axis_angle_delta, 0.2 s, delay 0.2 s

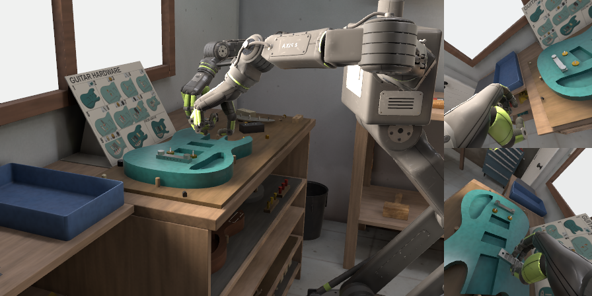R 540 -205 127, -1 0 -100, 65 76 0, 12, tips 15 34 124, 24 61 125, 6 61 125, -10 42 56, -22 42 51. L 482 257 185, -1 0 -100, -99 16 1, 11, tips 17 -28 106, 17 -65 108, 7 -44 74, -10 -40 66, -21 -39 59. Base. Camera 457 1360 496, 0 -96 -29, -100 -1 1

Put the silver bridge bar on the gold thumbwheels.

right position: 2.1 11.8 0.0; rotation: 0.03 -0.01 1.00 10.3; gripper: 0.0; thumb: 0.2 1.6 -0.6; index: -0.1 -0.8 -0.3; middle: 0.0 -0.8 -0.4; ring: -0.1 0.0 0.1; little: 0.0 0.0 0.0
left position: 0.0 0.1 0.0; thumb: 0.0 0.0 0.0; index: 0.0 0.0 0.0; middle: 0.0 0.0 0.0; little: -0.1 0.0 0.0
base: 0.0 0.0 0.0
